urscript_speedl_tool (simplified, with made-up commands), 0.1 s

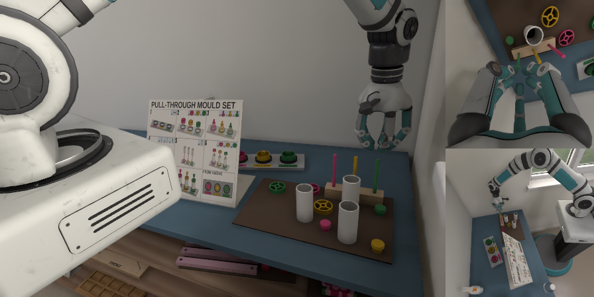R 328 322 610, 0 100 0, 15 0 99, 24, tips 0 -20 147, 19 -6 146, 12 16 146, -12 17 146, -19 -6 147. Base. Camera 495, -6 42 90, 99 13 0

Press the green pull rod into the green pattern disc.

speedl(in_tool([-0.006, -0.011, -0.002, 0.00, 0.00, 0.00]), a=5)
rq_move(217)
set_thumb([0.000, 0.000, 0.000])
set_index([0.000, 0.000, 0.000])
set_middle([0.000, 0.000, 0.000])
set_ring([0.000, 0.000, 0.000])
set_little([0.000, 0.000, 0.000])
set_base([0.000, 0.000, 0.00])
